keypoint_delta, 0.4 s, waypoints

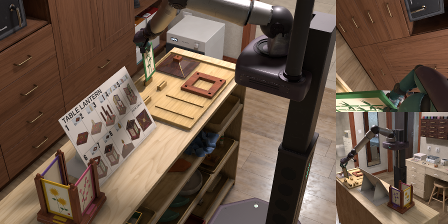R -103 1096 1956, 27 84 47, -87 0 49, 0, tips 14 37 124, 23 49 125, 7 53 125, -10 43 56, -22 42 51. Base. Camera 2148, 0 60 80, 100 0 0

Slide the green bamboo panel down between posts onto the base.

R482390392479501510476501504t504518493i498495498m499494497r500500500l500500500 B500500500
